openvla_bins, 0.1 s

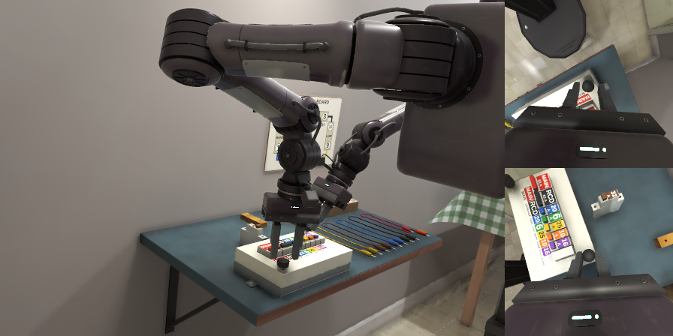R 151 144 1147, -56 82 -6, -46 -25 85, 23. L 67 174 904, -12 97 22, -98 -8 -18, 35. Base. Camera 458, 12 -97 -22

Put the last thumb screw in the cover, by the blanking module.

128 128 128 128 128 128 76 128 128 128 128 128 128 80 128 128 128
